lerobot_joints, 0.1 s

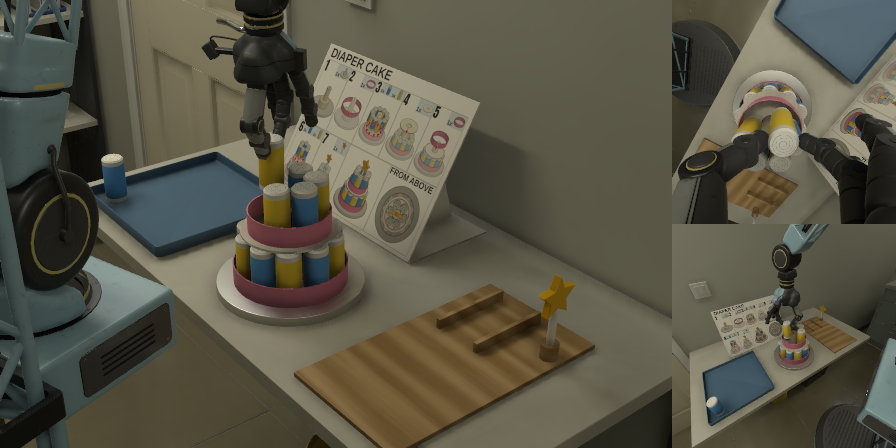R joints -7 12 -1 123 1 42 -9, 577 52 255, 5 1 -100, 97 24 5, 34, tips 0 -30 175, 30 95 176, 0 27 178, -30 95 177. Torso joints 526. Base. Camera -499 -827 839, 72 51 -47, 57 -82 0
{"j1.pos": -6.9, "j2.pos": 12.2, "j3.pos": -1.5, "j4.pos": 122.5, "j5.pos": 1.0, "j6.pos": 42.4, "j7.pos": -9.3, "grip.pos": 22, "thumb_x.pos": 0.0, "thumb_y.pos": -30.4, "thumb_z.pos": 175.3, "index_x.pos": 30.3, "index_y.pos": 94.9, "index_z.pos": 176.2, "middle_x.pos": 0.0, "middle_y.pos": 26.7, "middle_z.pos": 177.5, "ring_x.pos": -30.3, "ring_y.pos": 94.6, "ring_z.pos": 176.6, "t1.pos": 526.2, "forward.pos": 0.0, "left.pos": 0.0, "turn_left.pos": 0.0}

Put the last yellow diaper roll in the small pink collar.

{"j1.pos": -6.7, "j2.pos": 14.1, "j3.pos": -1.4, "j4.pos": 123.6, "j5.pos": 1.2, "j6.pos": 39.2, "j7.pos": -9.5, "grip.pos": 12, "thumb_x.pos": 0.0, "thumb_y.pos": -22.5, "thumb_z.pos": 173.3, "index_x.pos": 30.3, "index_y.pos": 94.6, "index_z.pos": 176.3, "middle_x.pos": 0.0, "middle_y.pos": 14.9, "middle_z.pos": 173.9, "ring_x.pos": -30.3, "ring_y.pos": 95.3, "ring_z.pos": 176.2, "t1.pos": 526.2, "forward.pos": 0.0, "left.pos": 0.0, "turn_left.pos": 0.0}
